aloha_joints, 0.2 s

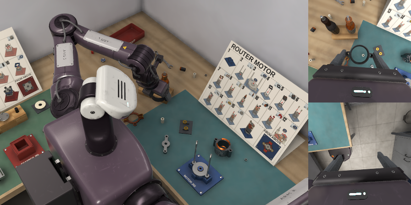R joints 4 141 -7 97 -81 51 96, 368 -491 338, 0 0 -100, 0 -100 0, 110. L joints 119 65 -113 133 -83 -15 -4, 441 279 157, 41 16 -90, 35 -94 0, 84. Torso joints 736. Base. Camera -169 -537 1269, 38 53 -75, 81 -59 0
[2.083, 1.140, -1.968, 2.317, -1.456, -0.255, -0.067, 0.76, 0.072, 2.467, -0.126, 1.694, -1.406, 0.882, 1.678, 1.00, 0.736, 0.000, 0.000, 0.000]

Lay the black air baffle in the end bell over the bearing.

[2.216, 0.929, -2.058, 2.349, -1.383, -0.163, 0.093, 0.67, 0.074, 2.465, -0.128, 1.695, -1.406, 0.881, 1.678, 1.00, 0.736, 0.000, 0.000, 0.000]
